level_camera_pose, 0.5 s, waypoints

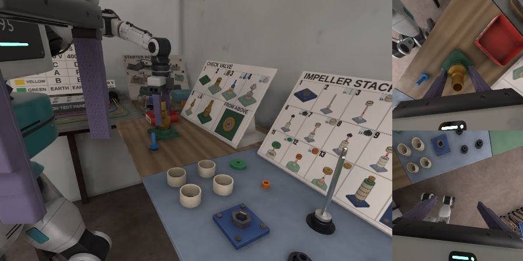R -120 104 181, 0 100 0, 3 0 -100, 128. L -123 267 759, 0 100 0, 24 0 97, 65. Base. Camera 330, 1 38 93, 100 -2 0
R470526295500600500503500400128 L469567440500600500524500597065 B500500500

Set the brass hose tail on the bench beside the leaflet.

L469567440500600500512500599041
